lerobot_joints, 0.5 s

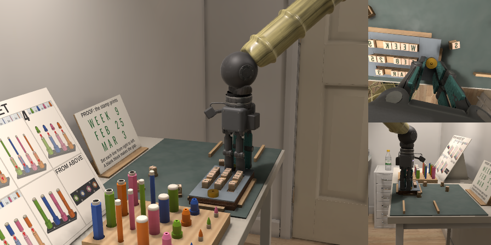R joints 119 15 51 110 -69 -54 51, 639 56 828, 0 0 -100, 47 -88 0, 26. Torso joints 559. Camera -220 688 1236, 84 -47 -27, -49 -87 -3
{"j1.pos": 118.9, "j2.pos": 14.5, "j3.pos": 50.9, "j4.pos": 109.9, "j5.pos": -69.4, "j6.pos": -53.8, "j7.pos": 50.6, "grip.pos": 23, "t1.pos": 558.5}

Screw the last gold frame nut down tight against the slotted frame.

{"j1.pos": 114.6, "j2.pos": 18.0, "j3.pos": 55.5, "j4.pos": 109.0, "j5.pos": -73.5, "j6.pos": -58.9, "j7.pos": 6.6, "grip.pos": 19, "t1.pos": 559.2}
